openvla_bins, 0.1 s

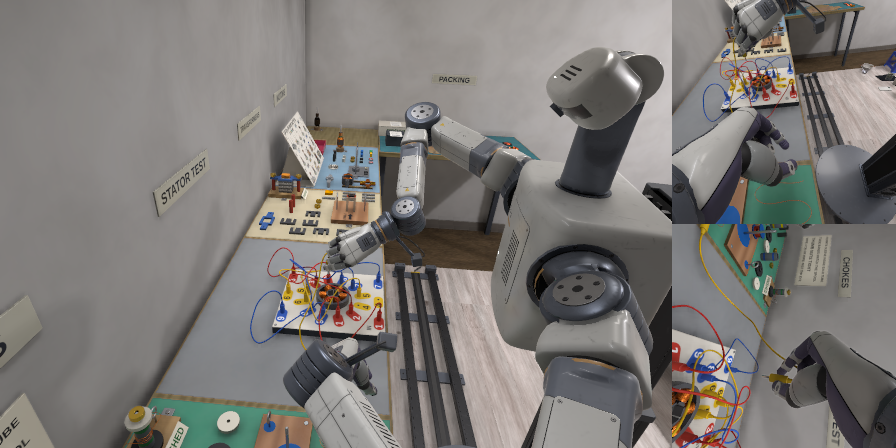R -13 99 938, -68 35 64, -55 34 -76, 1, tips 15 35 124, 16 58 126, 7 45 63, -10 43 56, -22 42 51. L 61 288 701, 47 73 50, 18 48 -86, 8, tips 15 -31 125, 15 -63 125, 6 -43 74, -10 -40 66, -21 -39 59. Base. Camera 744, 3 -88 -48

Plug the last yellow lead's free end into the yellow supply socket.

138 135 140 128 129 128 1 128 128 128 128 128 128 128 128 128 128 128 128 128 128 128 128 128 128 128 128 128 20 128 128 128 128 128 128 128 128 128 128 128 128 128 128 128 128 128 128
